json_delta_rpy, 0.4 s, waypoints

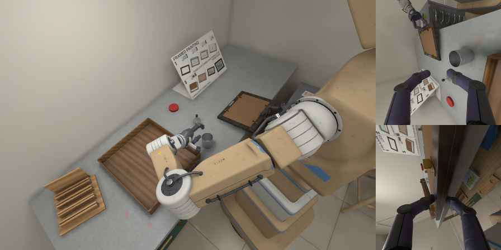R 323 -106 40, 59 74 -33, -37 -11 -92, 9, tips 0 -13 145, 0 12 146. L 357 310 171, 24 -81 -53, -14 51 -85, 33, tips 0 25 146, 0 -24 146. Base. Camera -63 590 872, 55 -29 -78, -54 -84 -7

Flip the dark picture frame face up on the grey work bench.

{"right": {"position": {"x": 32.1, "y": 9.5, "z": 78.3}, "rotation": {"roll": -2.4, "pitch": 10.1, "yaw": 0.1}, "grip": 0.00, "thumb": {"thumb_x": 0.0, "thumb_y": 28.4, "thumb_z": -15.7}, "index": {"index_x": 0.0, "index_y": -41.2, "index_z": -29.2}}, "left": {"position": {"x": 0.1, "y": -0.1, "z": 0.0}, "thumb": {"thumb_x": 0.0, "thumb_y": -0.6, "thumb_z": 0.0}}, "base": {"forward": 0.0, "left": -0.1, "turn_left": 0.0}}
